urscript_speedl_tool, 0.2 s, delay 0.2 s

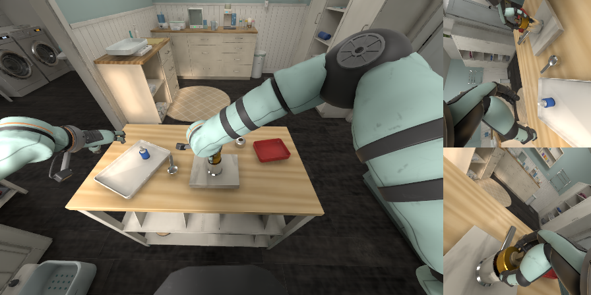R -25 426 359, 0 100 0, 29 0 96, 42, tips 14 11 104, 19 66 105, 2 64 106. L -364 352 335, -38 82 43, -75 0 -67, 59, tips 13 -3 105, 18 -75 105, 4 -75 105. Camera 1354, 0 73 68, 100 0 0

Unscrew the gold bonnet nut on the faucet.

speedl(in_tool([0.001, 0.004, 0.000, -0.01, 0.02, -1.91]), a=5) # right
rq_move(171) # right
set_thumb([0.006, 0.050, -0.009]) # right
set_index([-0.003, -0.031, -0.004]) # right
set_middle([0.003, -0.013, -0.009]) # right
speedl(in_tool([0.000, 0.001, 0.000, 0.00, 0.00, 0.00]), a=5) # left
rq_move(69) # left
set_thumb([0.000, 0.000, 0.000]) # left
set_index([0.000, 0.000, 0.000]) # left
set_middle([0.000, 0.000, 0.000]) # left
